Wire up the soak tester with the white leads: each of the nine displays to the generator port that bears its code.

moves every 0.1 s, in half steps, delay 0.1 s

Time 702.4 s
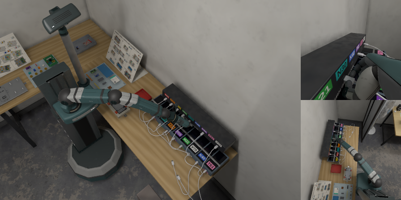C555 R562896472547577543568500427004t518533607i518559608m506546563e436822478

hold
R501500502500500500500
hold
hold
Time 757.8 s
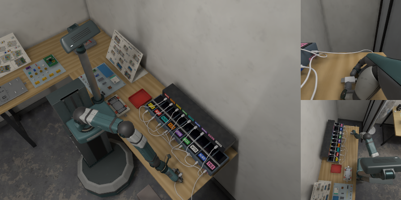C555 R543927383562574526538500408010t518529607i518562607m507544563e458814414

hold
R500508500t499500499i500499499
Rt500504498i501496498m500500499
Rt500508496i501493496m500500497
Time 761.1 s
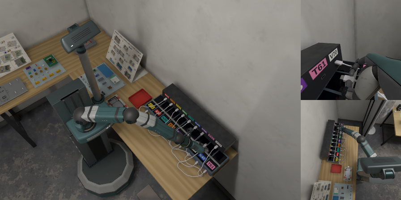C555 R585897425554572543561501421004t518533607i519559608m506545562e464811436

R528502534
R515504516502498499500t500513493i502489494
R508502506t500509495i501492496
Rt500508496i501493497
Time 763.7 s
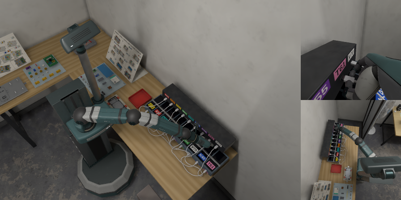C555 R593897433547577543567501426004t518533607i519559608m506545562e467822440

hold
R503500503
R503500503501500502500
R504498505
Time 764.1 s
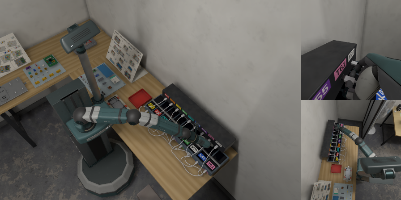C555 R593897433546577543567501426004t517533607i518559608m506545562e467822440

R504498507503500503500
R505498509
hold
R505498506
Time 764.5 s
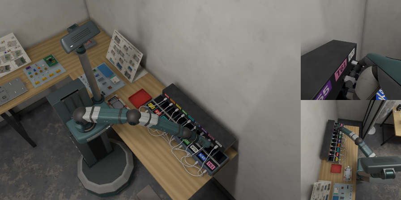C555 R593897433545577544567503426004t517533607i518559608m506545562e467822440

hold
hold
hold
hold
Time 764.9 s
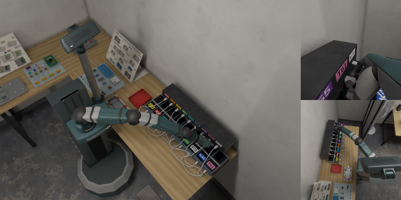C555 R593897434545577544567503426004t517533606i518559608m506545562e467822440

hold
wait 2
R501502507493496495500
R499502508487490490500
R501502507484488487500
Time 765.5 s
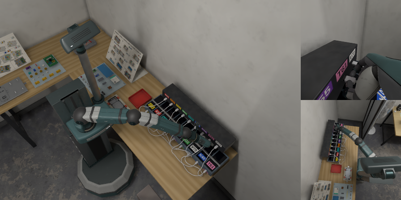C555 R593897434546577544568501427004t517533606i518559608m506545562e467822440

R502502506486490489500
R502502506496498498500
R502502506509506508500
R504500507520512515500
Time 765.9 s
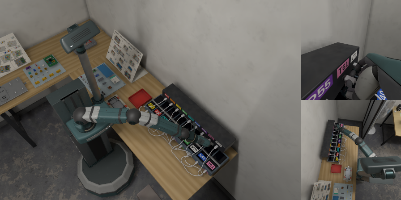C555 R593897434548578540571491431004t519533607i518559608m506545562e467821440

R504500507522516518500
R502500506512508508500
R502500506499498498500
R502500506492492494500
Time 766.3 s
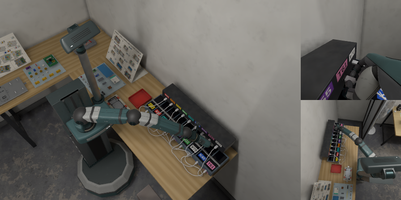C555 R593897434545577545565506425004t518533607i518559608m506545562e467823440

R504500507491492495500
hold
hold
hold
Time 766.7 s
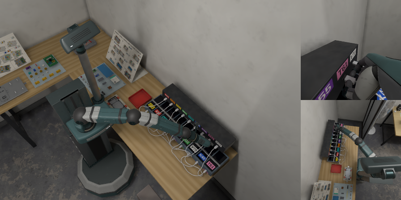C555 R593897434546578543568500427004t518533607i518560608m506545562e467822440

R501500502500500500500
hold
hold
hold
R500500500
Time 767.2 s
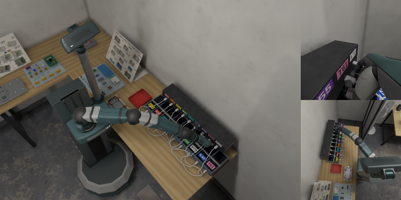C555 R593897434546578543568500427004t519533607i518560608m506545562e467822440

hold
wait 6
Rt502516491i503485491
Rt501506497i501494497
Rt500499500i500501500
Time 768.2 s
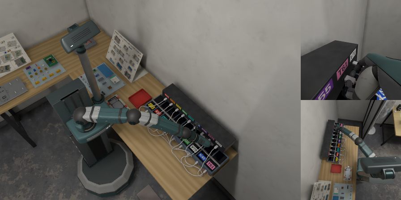C555 R593897434546578543568500427004t519533607i518559608m506545562e467822440

Rt500497500i499503500
Rt500495500i499505500
Rt499493501i499507499m500499505
Rt499496500i499505500m500498507
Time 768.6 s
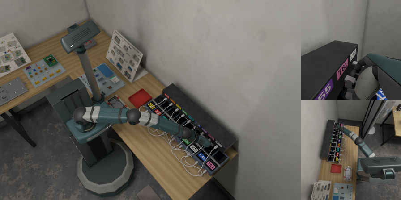C555 R593897434546578543568500427008t519530607i518562608m506545562e467822440

Rt499499500m500499508
Rm500500506
R499502498m500500505
R496504498499500498500i500499500m500500503
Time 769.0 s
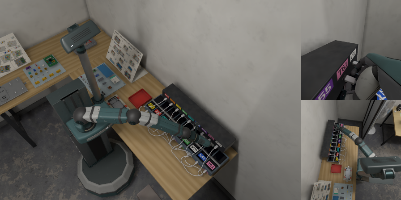C555 R593897434546578543568500427014t518527607i517567608m506543571e467822440

R489506493
R486506489500502500500
R487504487
R488504489500502500500
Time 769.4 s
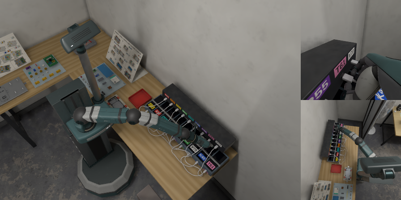C555 R591898432547578543568499427013t518527607i517566608m506543574e467819439

hold
hold
hold
hold
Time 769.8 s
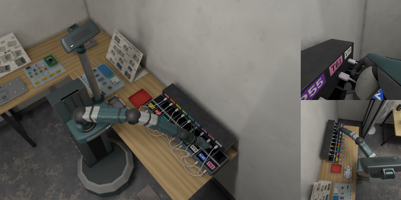C555 R590898431547578542567499426013t518527607i517566608m506543574e467818439

hold
hold
R498500501
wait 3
Rt500505500i501495500
R500498497
Ri501494500
Ri500494500
